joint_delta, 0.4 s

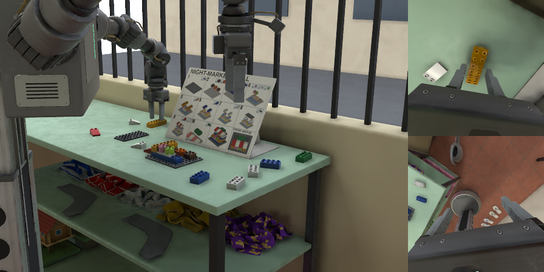R joints 132 40 -116 117 -78 29 163, 460 -292 363, 0 0 -100, 0 -100 0, 110. L joints 74 75 -122 40 -52 32 -65, 295 822 39, 0 0 -100, 75 -67 0, 44. Torso joints 764. Base. Camera 302 -1313 560, 9 96 -27, 100 -9 0

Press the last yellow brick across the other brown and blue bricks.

R500501500500500500500500 L449481507479542522526500 B500500500
